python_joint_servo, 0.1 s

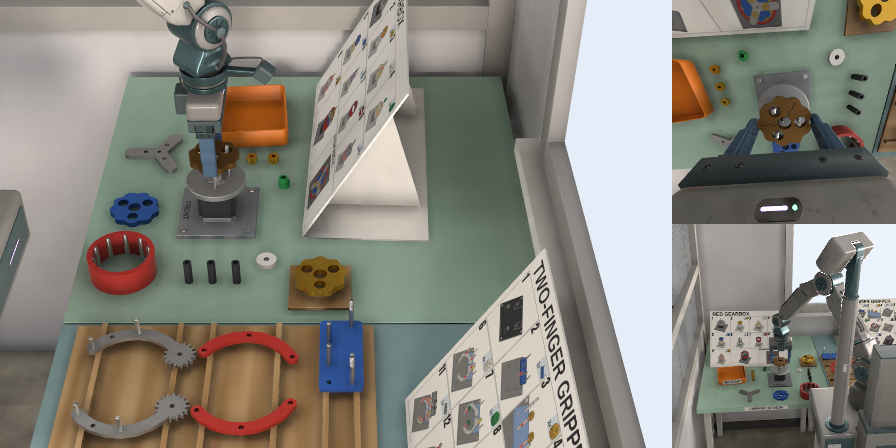R joints -39 33 4 108 -3 38 44, 429 327 116, 1 1 -100, 1 -100 -1, 74. Torso joints 497. Base. Camera 631 -1023 1104, -1 77 -64, 100 1 0
arm.servo_j([-0.675, 0.584, 0.064, 1.878, -0.055, 0.671, 0.762])
arm.gripper.move(0.074)
torso.move(0.497)
base.move(0.000, 0.000, 0.000)

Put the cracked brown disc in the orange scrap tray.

arm.servo_j([-0.677, 0.539, 0.067, 1.854, -0.051, 0.741, 0.762])
arm.gripper.move(0.065)
